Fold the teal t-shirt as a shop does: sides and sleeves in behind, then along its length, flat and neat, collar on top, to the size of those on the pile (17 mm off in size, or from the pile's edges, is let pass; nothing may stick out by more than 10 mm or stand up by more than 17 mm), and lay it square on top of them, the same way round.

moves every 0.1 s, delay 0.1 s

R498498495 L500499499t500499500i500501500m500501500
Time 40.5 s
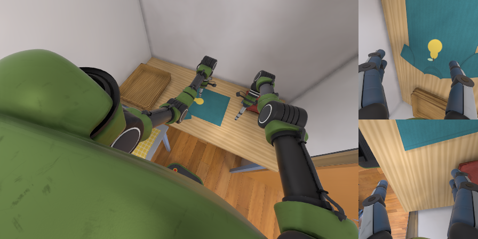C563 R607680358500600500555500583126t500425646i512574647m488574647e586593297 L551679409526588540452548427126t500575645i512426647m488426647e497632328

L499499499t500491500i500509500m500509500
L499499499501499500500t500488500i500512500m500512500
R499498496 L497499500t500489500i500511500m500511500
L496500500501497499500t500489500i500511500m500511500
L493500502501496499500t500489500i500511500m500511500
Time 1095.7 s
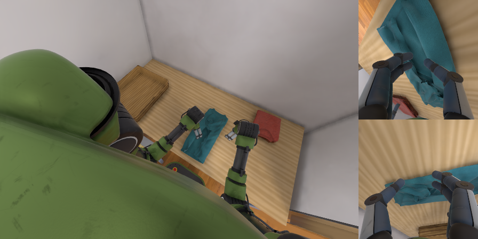C563 R586687320489599508431498428056t500463646i512536647m488536646e557657224 L530695323523590463476542588022t500520645i512481646m488481646e458657272

L478484516504520500500
L483487512503515500500
L489491507502510500500
L495495503
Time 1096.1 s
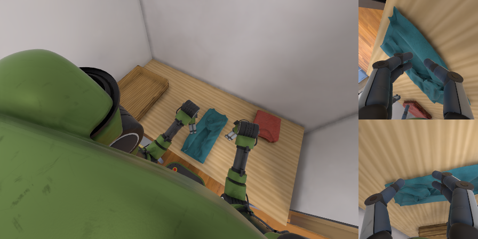C563 R586687320489599508431498428056t500463646i512536647m488536646e557657224 L523691328516591463494538592022t500520645i512481646m488481646e459657272

hold
hold
hold
R499500499 L501500500501501500500
R498501500 L504500502
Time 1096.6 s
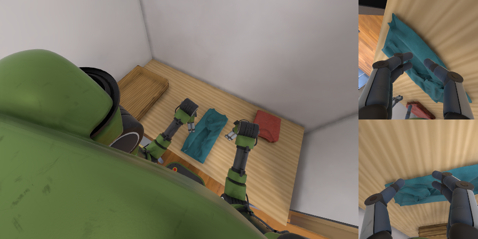C563 R586687320489599508431498428056t500463646i512536647m488536646e557657224 L522689329515592463498538593022t500520645i512481646m488481646e459657272

R496502502 L510501506502503500500
R494503504 L516502510504505499500
R491505506 L524502515505507498500
R489506508 L528503518506509497500
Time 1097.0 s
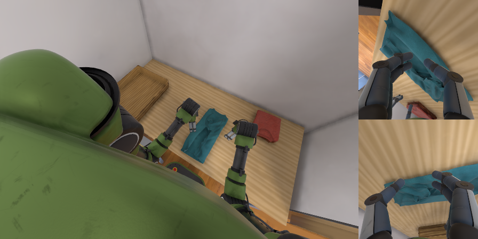C563 R585688321489599508431498428056t500463646i512536647m488536646e557657224 L525690331514593465501536593022t500520645i512481646m488481646e461657274

R488506509 L531503521507510497500
R488506509 L532503521507510497500
R488506509 L532503521507510497500
R488506509 L532503520507510497500
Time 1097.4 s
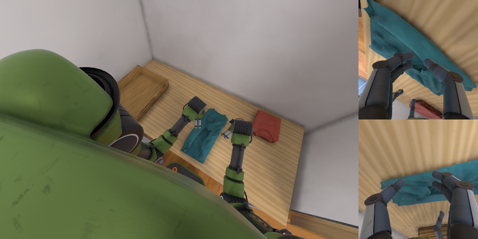C563 R581690324489599508431498428056t500463646i512536647m488536646e557656225 L535691338512595470513529595022t500520645i512481646m488481646e467657280

R487507509 L532503520507510497500
R487508508 L531504520508510497500
R487511509500501500500 L530508519509510496500
R487515509 L529513516510511495500
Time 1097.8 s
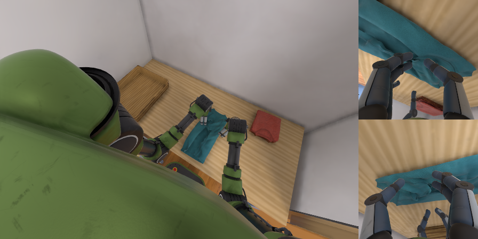C563 R577693327489599508431498428056t500463646i512536647m488536646e556656227 L547693346512596476525520595022t500520645i512481646m488481646e473656286

R488521510 L525519513510510494500
R489525508 L521524509510510494500
R492527506 L513527505508507496500
R495525502 L506526501
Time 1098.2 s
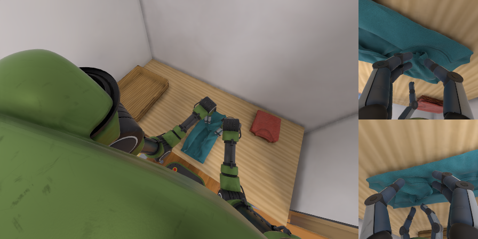C563 R573700331489599508430498428056t500463646i512536647m488536646e556656229 L556699351515598485538508592022t500520645i512481646m488481646e476655287

R498518500 L501519500
R499511499 L500511499
R500505499 L500505499
hold
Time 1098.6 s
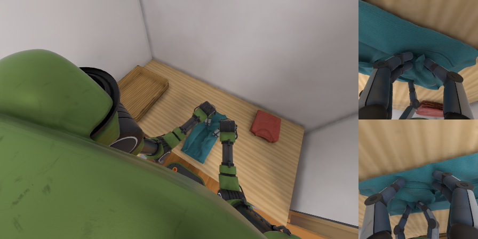C563 R572707332489599508430498428056t500463646i512536647m488536646e556656229 L558707352516598489541504591022t500520645i512481646m488481646e475655287

R500500499 L500499499
R499497499 L500496500
R499491498 L500490499
R499485497 L501486499
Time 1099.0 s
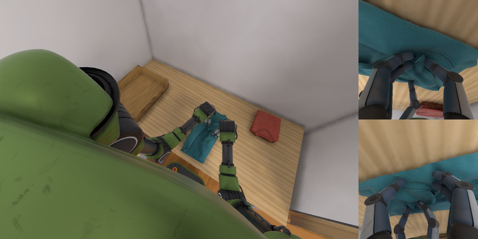C563 R572707332489599508430498428056t500463646i512536647m488536646e556656229 L558707352517598489541503591022t500520645i512481646m488481646e475655287

R496482494 L503483499
R493483490 L505484499
R488488484 L508489499
R486494479 L510495499
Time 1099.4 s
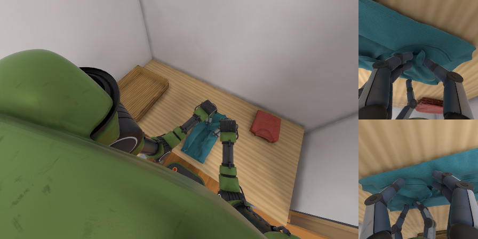C563 R571702330489599508430498428056t500463646i512536647m488536646e555656228 L559702352517598489541503591022t500520645i512481646m488481646e476655287

R483498475 L511498499
R482499475 L511499499
R482500474 L511499499
R482500475 L511500499
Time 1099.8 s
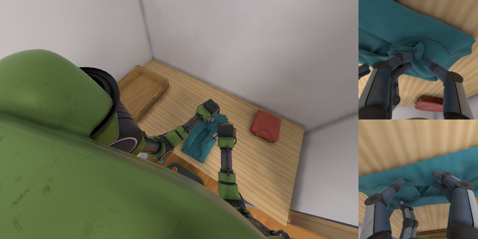C563 R565700323489599508430498428056t500463646i512536647m488536646e554657220 L563700352517598489541504591022t500520645i512481646m488481646e479655289

R482500475 L511500500
R483500476 L511500500
R486505479 L509504499
R489511483 L507509499
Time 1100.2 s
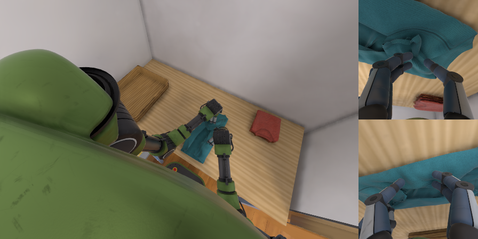C563 R559701314489599508430498428056t500463646i512536647m488536646e554657212 L567701352517598489541503591022t500520645i512481646m488481646e482654290

R492516490 L504514499
R496518494 L502515500
R498514498 L501512499
R499509499 L500507500
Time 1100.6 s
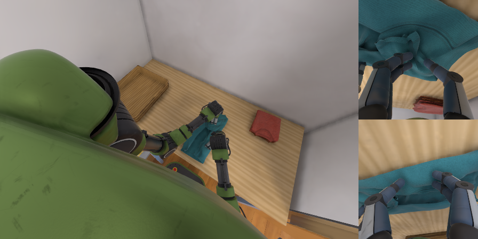C563 R556705310489599508430498428056t500463646i512536647m488536646e554657207 L569705352516598489541504591022t500520645i512481646m488481646e483653291

L500503499
hold
R500498499 L499497499
R500494499 L498492499
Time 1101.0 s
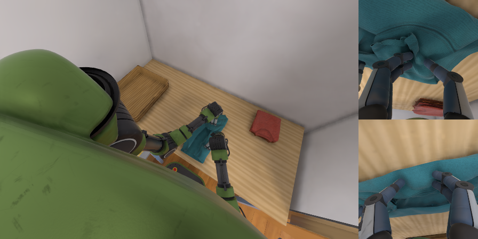C563 R556708310489599508430498428056t500463646i512536647m488536646e554657207 L569707352517598489541503591022t500520645i512481646m488481646e483653291

R500484499m500500501 L496482499
R500475500 L493474497
R501475502 L484475493
R502482504 L474483487500500501500
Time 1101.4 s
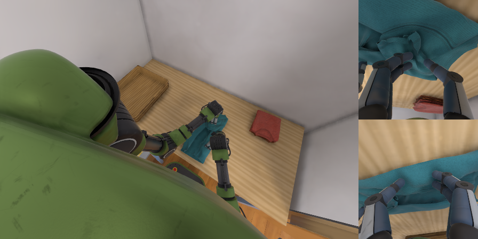C563 R556703310489599508430498428056t500463646i512536647m488536647e554657207 L568702352517598489541503591022t500520645i512481646m488481646e482654290

R503490506 L465492482501500502500
R503494506 L462496480501500502500
R503497507 L460498480501500502500
R503497507 L459499480501500502500
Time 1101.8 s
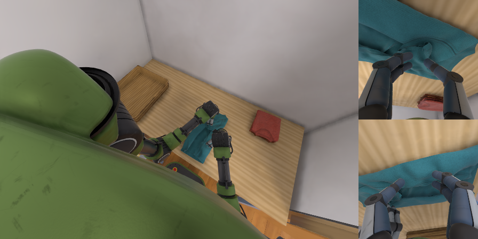C563 R557698312489599508430498428056t500463646i512536647m488536647e554657210 L558698347515598490541503591022t500520645i512481646m488481646e474656285

R504497507 L459499479501500502500
R504497507 L460499479501500502500
R504497506 L462499480501500502500
R503498506 L465499482501500503500
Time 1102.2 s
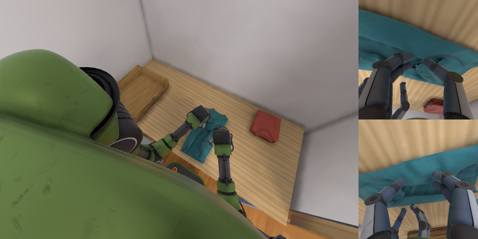C563 R559698315489599508430498428056t500463646i512536647m488536647e554657213 L544697340514599491541502591022t500520645i512481646m488481646e462657276

R503498504 L474499487
L483499492
R501499501 L492499496
hold
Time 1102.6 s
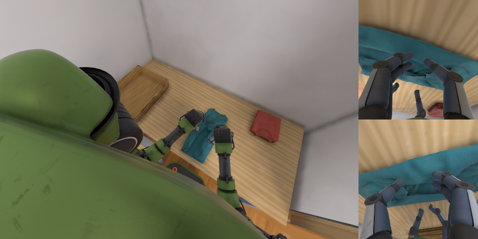C563 R560697317489599508430498428056t500463646i512536647m488536647e554657215 L534697335511599492541502591022t500520645i512481646m488481646e455657270

hold
hold
B499500500
B492500500
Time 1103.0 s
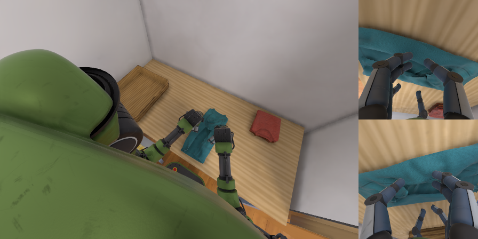C563 R560697317489599508430498428056t500463646i512536647m488536647e554657215 L533697335511599492541503591022t500520645i512481646m488481646e454657269

B479501500
B464501499
B451501499
B443501499
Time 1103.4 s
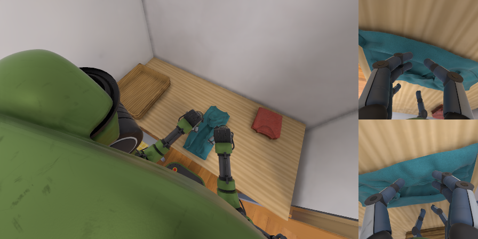C563 R559697315489599508430497428056t500463646i512536647m488536647e554657214 L532697333511599492541503591022t500520645i512481646m488481646e454656269

B440502500
B442502500
L502502502500500500500 B448502499
B458501499
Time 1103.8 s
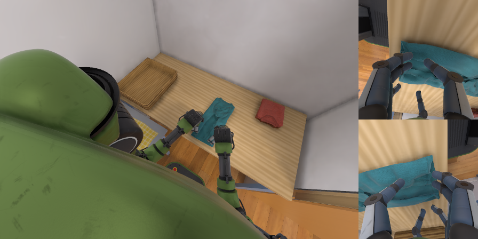C563 R561697317489599508430498428056t500463646i512536647m488536647e555657216 L534697336511599492541502591022t500520645i512481646m488481646e455657270

B471501500
B486500500
hold
hold
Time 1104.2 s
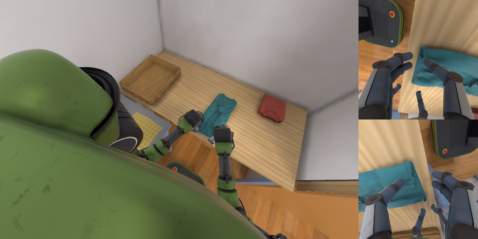C563 R561697318489599509430499428056t500463646i512536647m488536647e555657217 L534697336511599493541502591022t500520645i512481646m488481646e455657271

hold
L499499499
hold
hold
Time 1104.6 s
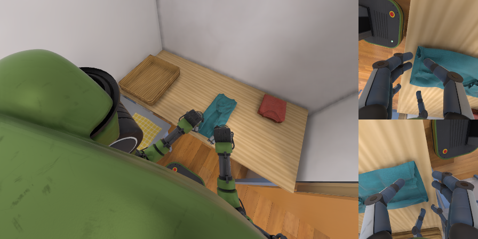C563 R560697316489599508430498428056t500463646i512536647m488536647e554657214 L533697334511599492541503591022t500520645i512481646m488481646e454657268

hold
hold
Rt500498500i500502500m500502500 Lt500503500i500497500m500497500
R500501499500499500500t500497500i500503500m500503500 L500501499t500512500i500489500m500489500
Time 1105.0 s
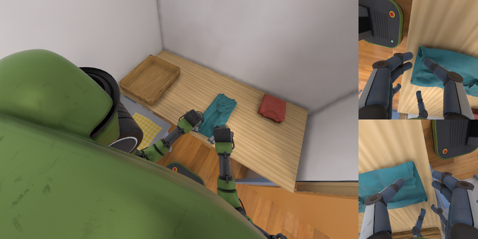C563 R560697317489599508430498428056t500463646i512536647m488536647e554657215 L533697335511599492541503591022t500520645i512481646m488481646e454657269

R499502499499498500500 L500502497500501501500t500520500i500481500m500481500
R499505499498497500500 L500504496499502502500
R499506500497497500500 L501506496499504502500i500489500
R499508500497496500500 L502508496499504502500
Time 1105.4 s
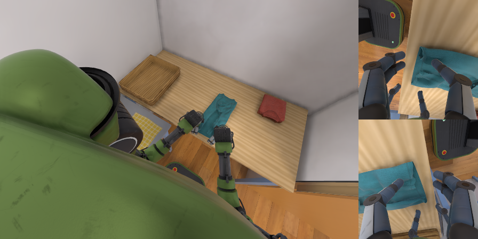C563 R560698317489599506432497427061t500460646i512538647m488538647e554657215 L533698334510599492542504591057t500538645i512464646m488464646e454657269

R499508500497496500500 L502508496499504502500
R499508500497496500500 L501508496499503502500
R499508500 L500508497
R499509499 L500509498500501501500
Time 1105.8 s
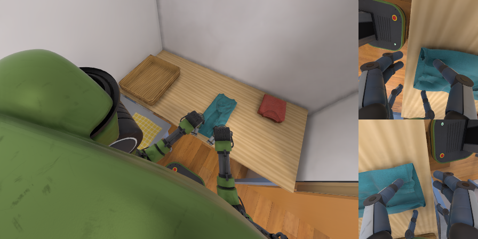C563 R560701317488599502436494424061t500460646i512539647m488538647e554657217 L534701333507599490546506589062t500540645i512461646m488462646e455657270

R499509499 L500509499
R500509499 L500509499
R500509499 L499509499
R500509499 L499509499
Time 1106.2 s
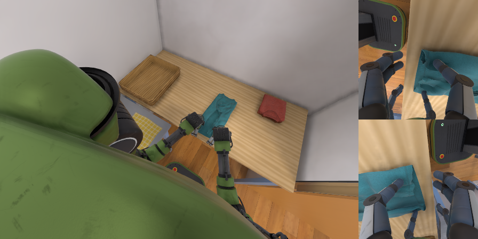C563 R560705317488599501436493423061t500460646i512539647m488538647e554657217 L534705333506599490546506588062t500540645i512461646m488462646e455657270

R499508499 L499508499
R499507499 L500507499
R499505499 L500505499
hold
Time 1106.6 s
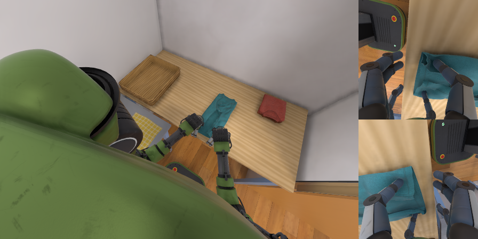C563 R560708317488599501436494423061t500460646i512539647m488538647e554657217 L534707333506599490546506588062t500540645i512461646m488462646e454657270

hold
hold
R499502498 L499502498
R499503496500499500500 L498503496
R497503494502499499500 L497504494501500499500
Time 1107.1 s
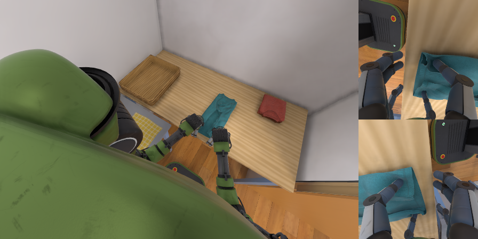C563 R560708317489599502436494423061t500460646i512539647m488538647e554657217 L534708333506599490546506588061t500540645i512461646m488462646e454657270

R496504493503499498500 L495504492502500498500
R494505490505500497500 L494505490505500497500t500499501
R493505488507500496500 L492506488507501496500
R492506487508500494500 L492506487508501495500
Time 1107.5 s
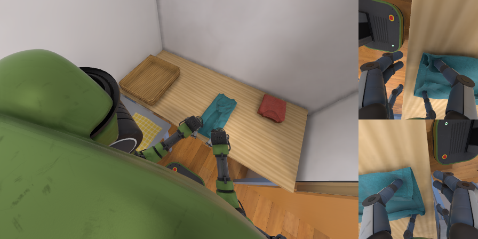C563 R559708316491599506437499423063t500458645i512539647m488538647e554657213 L533708331509599494546501589064t500542645i512461646m488462646e451656267

R492506487509500494500 L491507487509500494500t500496500
R492507487510500493500 L491507487510500493500t500495500
R492507487511500493500t500503500 L491508488510500493500t500495500
R492507487512500493500 L492507488511500493500t500495500
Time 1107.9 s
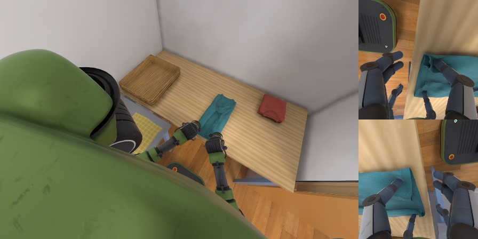C563 R557710312499599517437512424063t500458646i512539647m488539647e556656204 L531710328516599506546487588064t500542646i512461646m488462646e441654262

R492507487512500493500 L492507488511500492500t500495500
R492507488512500492500t500504500 L492508488512500492500t500495500
R493508488512500492500 L492508488512500492500t500495500
R493508488512500492500t500504500 L493508488512500492500
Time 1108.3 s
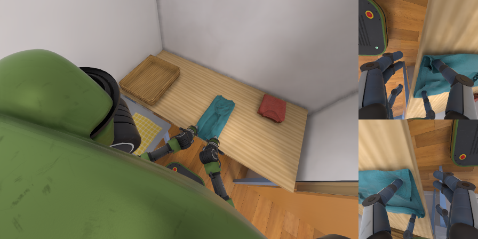C563 R554712309508595531439529427063t500458645i512539647m488539647e559655195 L528711325525595520544471585062t500541646i512461646m488462646e431650260

R493508489513500492500t500504500 L493508489512500492500
R493508489513500492500 L493508489513500491500
R494507490513500492500t500505500 L494508490513500491500
R495507491511500493500 L494507491511501492500
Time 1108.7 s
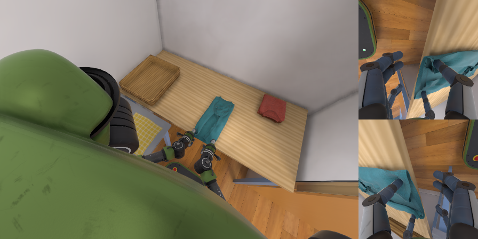C563 R552713305518587545443547433063t500459645i512539647m488539647e565653191 L526713322534588534540454579062t500540646i512461646m488462646e422647262

R496506493509500494500 L496506493509501494500
R497504496506500496500t500505500 L497504495506501496500
R499503497504500498500 L498503497504500497500
R500502498502500499500t500506500
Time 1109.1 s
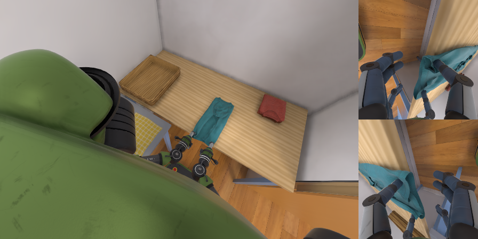C563 R551715303525580555447559439063t500459646i512539647m488539647e568653191 L525715320542580544536441572062t500541646i512461646m488462646e418646267

R500502499 Lt500495499
R500502499
hold
hold
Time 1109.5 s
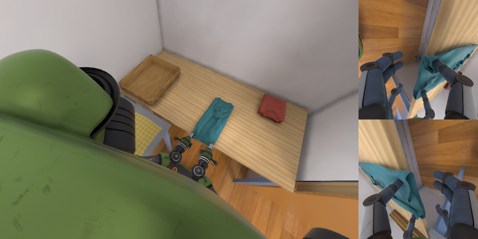C563 R551715303526578557448561440062t500460646i512539647m488539647e569653191 L525715319543578545535439571060t500539645i512461646m488462646e418645268

Lt500498500
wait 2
R501501500t500501500i500495500m500495500 L500501501t500499500i500505500m500505500
R502500501499500501500 L501500502t500500501
R502499502t500501500i500495500m500495500 L502499503i500505500
R502498503t500501500i500495500m500494500 L502498503i500505500m500505500
R502498503499500500500t500501500i500495500m500494500 L502498503i500505500m500505500
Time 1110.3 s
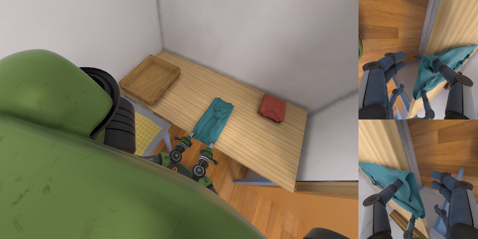C563 R551715303525578557447560440057t500460646i512534647m488534647e569653191 L525715320543578545535440571057t500540646i512466646m488466646e418646268

R503498503t500500499i500495500m500494500 L501498503i500505500
R503498502t500499500i500494500m500494500 L501498503i500505500m500505500
R502498502t500499500i500494499m500494499 L501497503i500505500m500505500
R502497502i500494499m500494499 L502497503t500500499i500505500
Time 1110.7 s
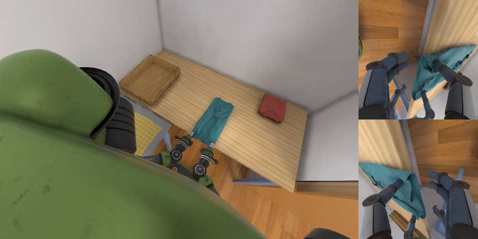C563 R552714304525579556447560440051t500460645i512528647m488527647e568653191 L525714321543579545535440572050t500539646i512471646m488471646e418646266

R502497502i500495500m500494500 L502497503i500505500m500504500
R502497502i500496500m500495500 L502497503i500505500m500504500
R502497502i500496500m500495500 Li500505500m500504500
R502497502i500495500m500495500 L501497502i500505500m500504500
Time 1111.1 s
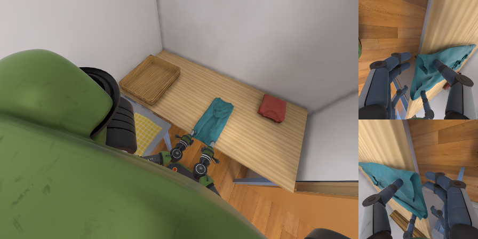C563 R552713305525579556447560440045t500459645i512522646m488520647e567653191 L526713322543579545535440572045t500539645i512477646m488476646e419646265

R502497502m500495500 L501497502i500505500m500504500
R501497502501500500500i500496500m500495500 L501497502i500505500m500504500
R501497501i500495500m500495500 L501497502501500500500i500505500m500504500
R501497501501500499500i500495500m500495500 L501497502i500505500m500504500
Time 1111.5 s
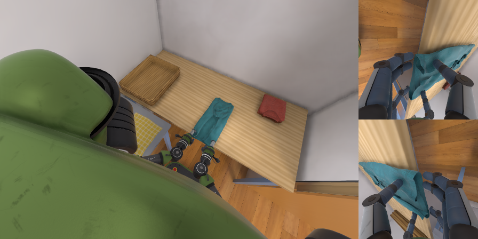C563 R553712306525579556447560440040t500459645i512517646m488515647e567653190 L526712323543579545535440572040t500539645i512483646m488481646e419646264

R502497501501500499500i500495500m500495500 L501497502501500499500i500505500m500504500
R502497502i500495500m500495500 L501497502i500505500m500504500
R502497501501500500500i500495500m500495500 L501497501501500499500i500505500m500504500
R501497501i500495500m500494500 L500497501i500505500m500504500
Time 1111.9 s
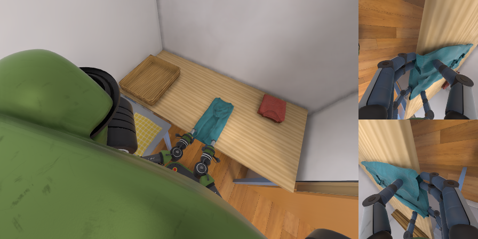C563 R554711307526578557448561440034t500459645i512512647m488509647e567653190 L527711324543578546535439571035t500539645i512489647m488485646e420646264

R501497501501500499500i500495500m500494500 L500497501i500505500m500504500
Ri500495500m500494500 L500498501501500499500i500505500m500504500
R500499500501500499500i500495500m500495500 L500498500i500505500m500504500
R500499499i500495500 Li500505500m500504500
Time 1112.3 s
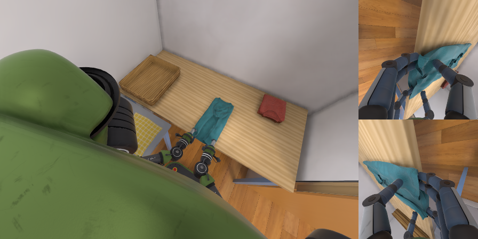C563 R554710307526577558448562441028t500459645i512506647m488503647e567653190 L527710324544577546534438570030t500539645i512494647m488490646e420646263

Ri500495500 Li500505499m500505500
Rt500507499i500496498m500495497 Li500504499m500505500
Rt500503500i500497499m500499499 Li500502500m500505500
Rt500505500i500499500 Li500501500m500505500
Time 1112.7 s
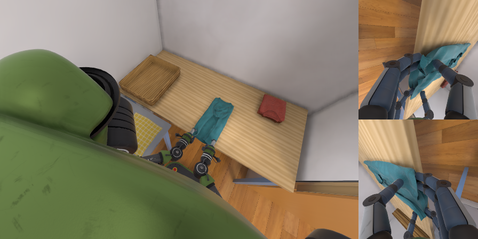C563 R554710307527577558449562441020t500462645i512501646m488499646e567653190 L527710324544577547534437570025t500539645i512499646m488495647e419646264

R500500500t500505501 Lt500497500m500501499
Rm500501501 Lt500489499i500507497m500506497
Rt500505500 Lt500495500i500501500m500502500
Rt500505500 Lt500496500
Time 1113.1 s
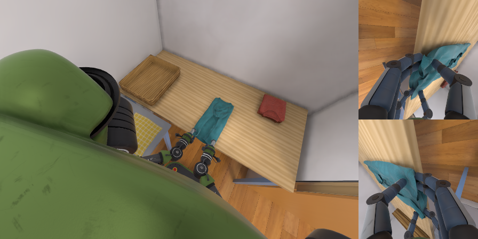C563 R554710307527577558449562441016t500467646i512501647m488500646e567653190 L527710324544577547534437570015t500533645i512502645m488500645e419646264

Rt500505500 Lt500496501
Rt500505500
Rt500505500 Lt500496500
Rt500505500 Lt500495500
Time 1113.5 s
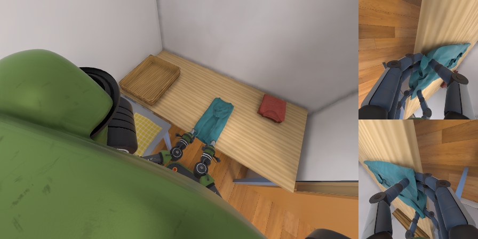C563 R554710307527577558449562441009t500474646i512501647m488500647e567653190 L527710324544577547534437570011t500528646i512501646m488500646e419646264

Rt500505500 Lt500495500
Rt500505500 Lt500495500
Rt500505500 Lt500495500
Rt500505500 Lt500495500
